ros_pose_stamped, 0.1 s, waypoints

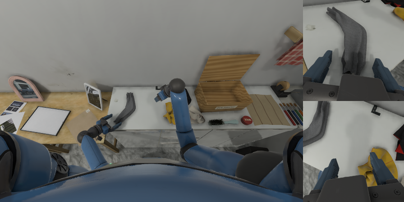R 521 -63 209, 35 24 -91, 57 -82 0, 70. L 430 266 41, 68 -57 -47, -64 -77 0, 91. Base. Head 0 58. Camera 99 0 832, 53 0 -85, 0 -100 0
right_pose: {position: {x: 0.5207, y: -0.0629, z: 0.2091}, orientation: {x: -0.932, y: -0.290, z: -0.206, w: 0.065}}
right_gripper: {position: 0.0701}
left_pose: {position: {x: 0.4303, y: 0.2661, z: 0.0406}, orientation: {x: 0.805, y: -0.293, z: 0.485, w: 0.177}}
left_gripper: {position: 0.0908}
base: {forward: 0.0000, left: 0.0000, turn_left: 0.000}
head: {pan: 0.002, tilt: 1.011}

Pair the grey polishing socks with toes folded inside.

right_pose: {position: {x: 0.5209, y: -0.0630, z: 0.2092}, orientation: {x: -0.932, y: -0.290, z: -0.206, w: 0.066}}
left_pose: {position: {x: 0.4325, y: 0.2638, z: 0.0384}, orientation: {x: 0.808, y: -0.294, z: 0.480, w: 0.174}}
base: {forward: 0.0003, left: 0.0001, turn_left: 0.000}
head: {pan: 0.009, tilt: 1.011}
